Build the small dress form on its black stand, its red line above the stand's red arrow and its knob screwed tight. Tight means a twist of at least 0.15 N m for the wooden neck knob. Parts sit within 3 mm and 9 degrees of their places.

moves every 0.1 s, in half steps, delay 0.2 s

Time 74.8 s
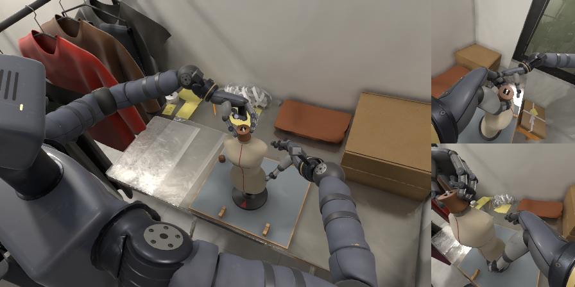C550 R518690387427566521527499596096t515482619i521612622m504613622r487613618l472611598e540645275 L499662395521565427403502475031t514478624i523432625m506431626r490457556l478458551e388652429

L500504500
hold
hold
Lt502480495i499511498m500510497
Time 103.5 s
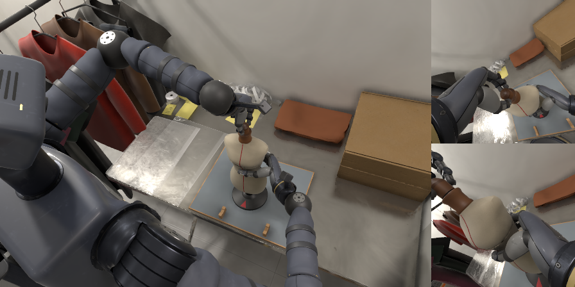C550 R500697393411517542542499591070t514504624i521589625m504588625r487587621l472606601e520676273 L500655394500600500465500406024t515475624i524436626m506436626r490460565l479461559e424598415

L500500500500504500500i498514495r500500497l501500497
L501500498500512500500t502473490i498516494m500513494r500500497l501500497
L498500499500534500500i497516495
L498500499500572500500r500500497l500500498
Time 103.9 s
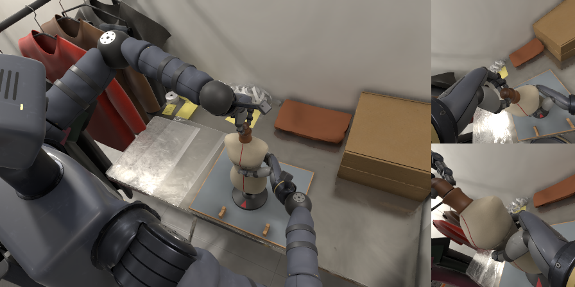C550 R500697393411517542542500591070t515504624i521589625m504588625r487587621l472606601e520676274 L500656394500600500463500407019t516472624i524436625m506438625r490460562l479461556e424598416

L497500501498602499500r500499497l500500498e428512554
L497500501498612499500
L497500501500608500500e431522543
L500500500500600500500r500499498l500499498e448518529
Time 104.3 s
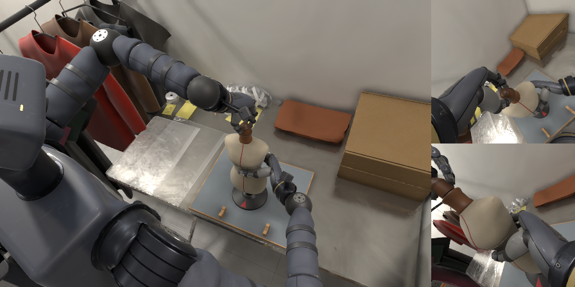C550 R500697393411517542542499591070t514504624i521589625m504588625r487587621l472606601e520676273 L500656394500600500420500441019t515471624i524436626m506438625r490460559l479461554e411601426

L503500499498592499500
L500500500498586499500
L499500502500584500500r499499499l500499499
L499500502500586500500e517566499
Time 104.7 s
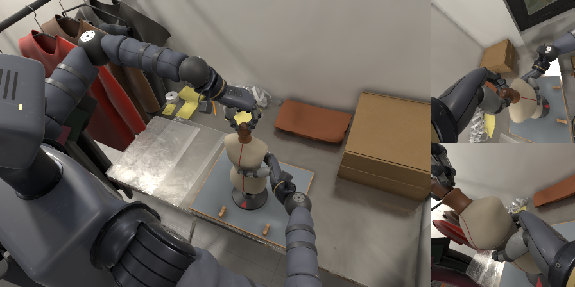C550 R500697393411517542542499591070t514504624i521589625m504588625r487587621l472606601e520676274 L500656394500600499400500508019t515471624i524436626m506438625r490459557l479460552e403607431

L500500500500592500500
L501500498500598500500
L501500498503604499500
L501500498503608499500
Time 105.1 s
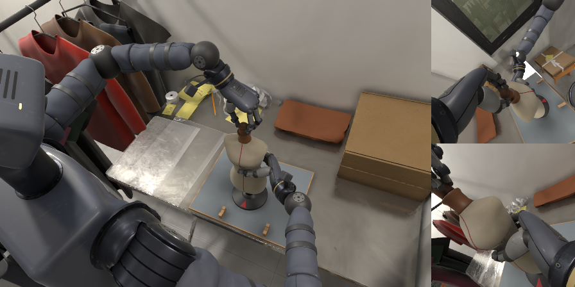C550 R499697393411517542542500591070t514504624i521589625m504588625r487587621l472606601e520676274 L500656394499600499425500566019t515472624i524436626m506438625r490458556l478459551e409619429

L500498500500576500500
L500498500500534500500
hold
hold
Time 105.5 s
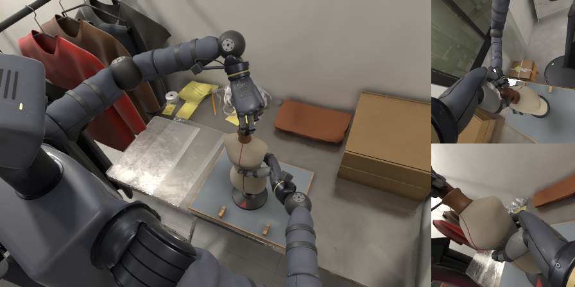C550 R500697393411517542542500591070t514504624i521589625m504588625r487587621l472606601e520676274 L500656394500600499478501598019t515471624i524437626m506438625r490458556l478459551e422621421

hold
Ri501489501m500494500
hold
hold
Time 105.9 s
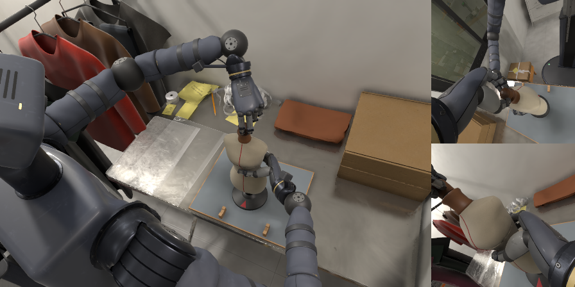C550 R500697393411517542542500591070t514504624i521589625m504588625r487587621l472606601e520676274 L500656394500600499479501598019t515472624i524437626m506438625r490458556l478459551e422621421

hold
L499496502500496500500t503477492i498514495m500510496r500499500l500499500
L500496500500492500500t501490497i499506498m500504498
L501496498501484498500t500501500i500499500m500499500r500501500l500501500
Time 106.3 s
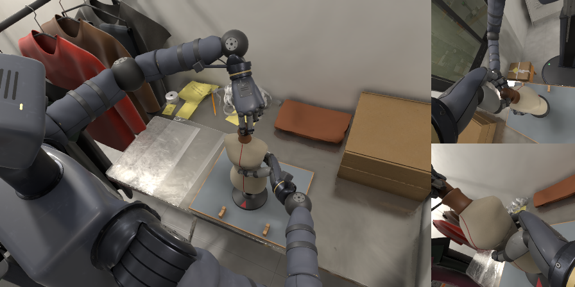C550 R500697393411517542542500591070t514504624i522589626m504588626r487587621l472606601e520676274 L500656394500600499478500598019t515472624i524437626m506438625r490458556l478459551e422621421

L498496499503470499500t500502500i499498500m500498500r500501500l500501500
Rt502519500i499489500 L497496501502438501500t500503500i500497500m500497500e446490535
L497498501500408500500t501503500i500496500m500497500
L498498499498402499500t501506500i500493500m500493500r500501502l501500502e426466539
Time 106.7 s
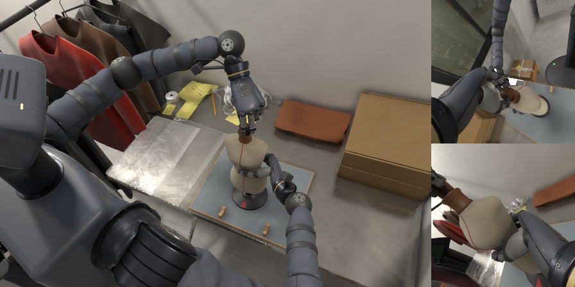C550 R500697393411517542542500591070t515504624i522589626m504588626r487587621l472606601e520676274 L500655394499600501454499589025t514474624i524434626m506435626r490458556l478459551e415621425

L499500497498408499500t500503501r500501506l501501503
L501500498500412500500i499497500r500500505l501502507e462440513
L501500498500412500500r500500504l501501505
L499500497500414500500r500500502e495456496
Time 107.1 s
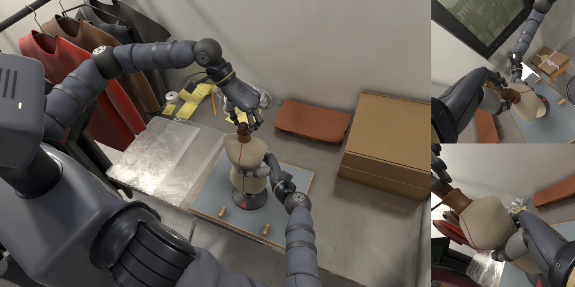C550 R499697393411517542542500591070t515504625i521589626m504588626r487587621l472606601e520676274 L500655394500600500411500546036t515479624i524428626m506429626r490460560l478460553e404611431

L499500497500412500500r500500502l500500502e513482492
L500500500500406500500r500500502l500500502
L502498501500400500500r500500502
L503500499500394500500r500500502e564468458
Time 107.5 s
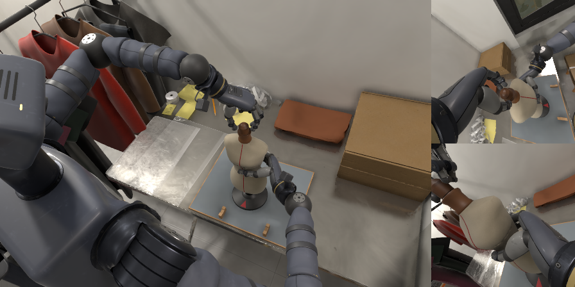C550 R500697393411517542542499591070t515504625i521589626m504588626r487587621l472606601e520676274 L500655394500600500403499475036t515478625i523428626m506428626r490459563l478461559e406605429

L503500499500390500500
L502498501502388501500r500500502
L500498500502416501500e563488449
L498500499502460501500
